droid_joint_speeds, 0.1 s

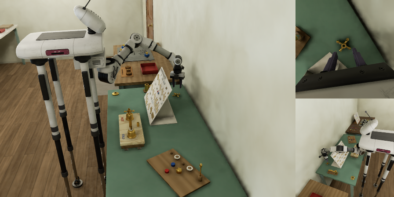R joints -49 122 129 87 49 60 103, 785 168 92, 0 0 -100, 89 -46 0, 47. Torso joints 673. Base. Camera 322 -1750 1027, 10 88 -47, 99 -13 -3

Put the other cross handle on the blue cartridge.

[-0.03, -0.24, -0.06, -0.02, 0.25, -0.04, -0.11, 0.57, -0.007, 0.000, 0.000, 0.00]
